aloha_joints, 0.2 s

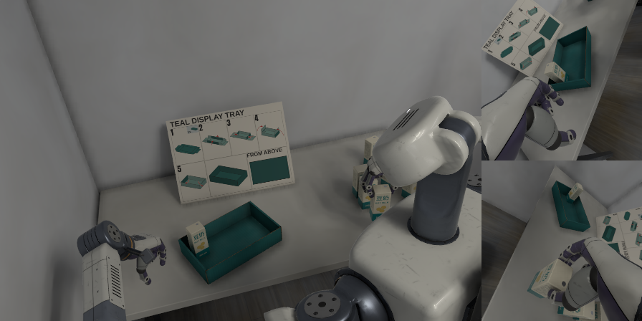R joints 73 97 -75 130 105 -53 -26, 380 -312 162, 1 0 -100, 59 80 1, 42, tips 15 17 124, 23 74 125, 6 74 125, -10 40 61, -21 40 56. L joints 74 66 -67 90 108 -70 -44, 557 332 172, 0 0 -100, -47 88 0, 30, tips 15 -15 125, 15 -78 125, 6 -44 74, -10 -40 66, -22 -39 60. Torso joints 640. Base. Camera -223 536 987, 70 -45 -56, -60 -80 -11
[1.287, 1.160, -1.170, 1.566, 1.888, -1.218, -0.759, 0.32, 0.015, -0.015, 0.125, 0.015, -0.078, 0.125, 0.006, -0.044, 0.074, -0.010, -0.040, 0.066, -0.022, -0.039, 0.060, 1.278, 1.690, -1.313, 2.268, 1.838, -0.919, -0.447, 0.44, 0.015, 0.017, 0.124, 0.023, 0.074, 0.125, 0.006, 0.074, 0.125, -0.010, 0.040, 0.061, -0.021, 0.040, 0.056, 0.640, 0.000, 0.000, 0.000]

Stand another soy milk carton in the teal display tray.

[1.287, 1.160, -1.170, 1.566, 1.888, -1.218, -0.759, 0.32, 0.014, -0.016, 0.125, 0.015, -0.078, 0.125, 0.006, -0.044, 0.074, -0.010, -0.040, 0.066, -0.021, -0.039, 0.060, 1.281, 1.690, -1.307, 2.266, 1.846, -0.929, -0.447, 0.28, 0.016, 0.038, 0.120, 0.022, 0.064, 0.123, 0.006, 0.063, 0.122, -0.010, 0.040, 0.058, -0.021, 0.040, 0.055, 0.640, 0.000, 0.000, 0.000]
